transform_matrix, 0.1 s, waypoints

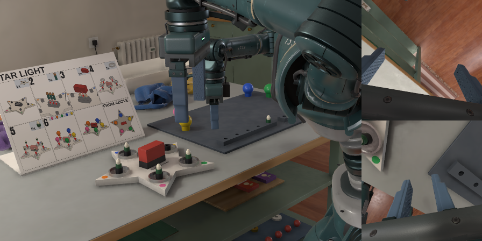R 346 -230 103, -1 0 -100, 25 -97 -1, 32. L 269 318 329, 0 0 -100, 0 100 0, 110. Base. Camera 71 1070 562, 26 -91 -32, -96 -26 -5
right matrix: 0.969 0.247 -0.007 0.346 0.247 -0.969 0.004 -0.230 -0.006 -0.006 -1.000 0.103; gripper: 0.032
left matrix: -1.000 0.000 0.000 0.269 0.000 1.000 -0.001 0.318 0.000 -0.001 -1.000 0.329; gripper: 0.110
base: 0.000 0.000 0.000

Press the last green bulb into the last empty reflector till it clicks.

right matrix: 0.970 0.244 0.001 0.311 0.244 -0.970 0.006 -0.299 0.003 -0.006 -1.000 0.103
left matrix: -1.000 0.000 0.000 0.268 0.000 1.000 0.000 0.318 0.000 0.000 -1.000 0.329
